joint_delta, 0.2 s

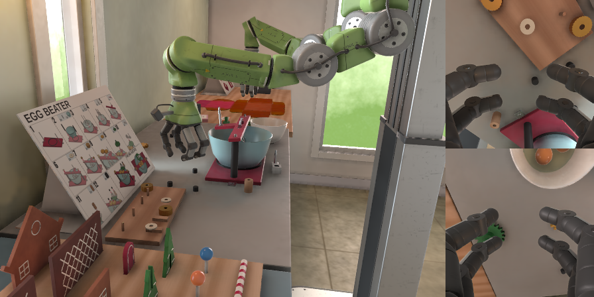R joints 37 -24 78 54 129 136 10, 393 -432 1007, 0 0 -100, 15 99 0, 43, tips 19 -30 146, 18 29 147, -18 30 147, -18 -30 147. L joints 7 -14 66 46 138 122 -89, 497 252 944, -1 0 -100, 77 -64 -1, 44, tips 18 34 136, 18 -26 131, -18 -27 131, -18 26 131. Torso joints 842. Base. Camera 265 1153 1269, 14 -94 -31, -99 -15 3

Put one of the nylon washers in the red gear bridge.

R500500500500500500500501i500500500m500500500r500500500 L506522466492524465505490t500493495i500502500m500502500r500497500 B500500500
